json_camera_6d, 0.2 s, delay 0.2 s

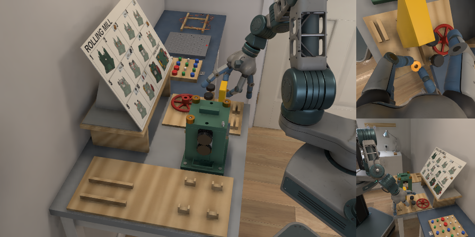R 180 -104 1357, -41 77 48, -27 -61 74, 20, tips 0 -19 157, 99 0 155, 0 20 157, -103 0 153. Base. Camera 849, 0 -77 -63
{"arm": {"position": [0.180, -0.104, 1.357], "rotation": [-0.870, -0.178, -0.460, -0.269, -0.610, 0.745], "gripper": 0.020, "thumb": [0.000, -0.019, 0.157], "index": [0.099, 0.000, 0.155], "middle": [0.000, 0.020, 0.157], "ring": [-0.103, 0.000, 0.153]}, "base": [0.000, 0.000, 0.000]}

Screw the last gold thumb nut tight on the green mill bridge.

{"arm": {"position": [0.200, -0.139, 1.254], "rotation": [-0.856, -0.146, -0.496, -0.319, -0.606, 0.728], "gripper": 0.006, "thumb": [0.000, -0.011, 0.153], "index": [0.097, 0.000, 0.156], "middle": [0.000, 0.007, 0.150], "ring": [-0.099, 0.000, 0.155]}, "base": [0.000, 0.000, 0.000]}
